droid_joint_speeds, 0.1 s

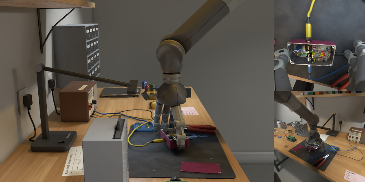R joints -72 43 -21 94 8 55 56, 376 497 903, -4 2 -100, 86 -51 -4, 140, tips 0 -85 176, 30 95 176, 0 78 179, -30 95 176. Torso joints 779. Camera -304 1285 1289, 71 -66 -22, -68 -73 -2

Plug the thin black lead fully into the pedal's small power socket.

[-0.07, -0.01, -0.05, 0.03, -0.03, -0.06, 0.08, 0.18, 0.000, 0.000, 0.000, 0.000, 0.000, 0.000, 0.000, 0.000, 0.000, 0.000, 0.000, 0.000, 0.000]
